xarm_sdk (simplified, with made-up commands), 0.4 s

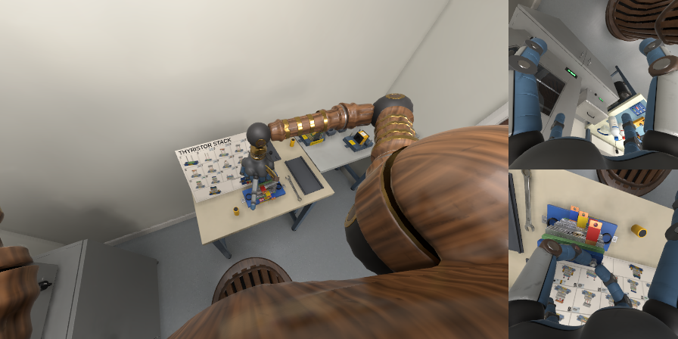R 483 -198 175, 0 0 -100, 50 87 0, 16, tips 0 -18 163, 146 0 157, 0 18 163, -146 0 157. L 128 526 514, 0 0 -100, 0 -100 0, 195, tips 0 110 179, 110 0 179, 0 -110 179, -110 0 179. Base. Head -22 55. Camera 103 -27 854, 53 -22 -82, -38 -93 0
right.set_servo_cartesian([483.4, -198.4, 175.0, -179.8, 0.1, 150.1])
right.set_gripper_position(69)
right.move_thumb(0.0, -17.9, 163.3)
right.move_index(145.8, 0.1, 157.4)
right.move_middle(0.4, 17.7, 163.0)
right.move_ring(-146.2, -0.2, 157.4)
left.set_servo_cartesian([127.6, 526.1, 514.2, 180.0, 0.1, 0.0])
left.set_gripper_position(850)
left.move_thumb(0.0, 109.8, 178.8)
left.move_index(109.8, 0.0, 178.8)
left.move_middle(0.0, -109.8, 178.8)
left.move_ring(-109.8, 0.0, 178.8)
base.move(0.0, 0.0, 0.0)
head.move(-22.0, 54.9)

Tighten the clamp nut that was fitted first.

right.set_servo_cartesian([483.6, -198.2, 175.0, -179.8, 0.1, 150.0])
right.set_gripper_position(0)
right.move_thumb(0.0, -5.9, 157.3)
right.move_index(143.3, 0.1, 159.9)
right.move_middle(0.4, 3.1, 154.1)
right.move_ring(-143.7, -0.2, 159.4)
left.set_servo_cartesian([128.0, 526.3, 514.1, 179.9, 0.1, 0.0])
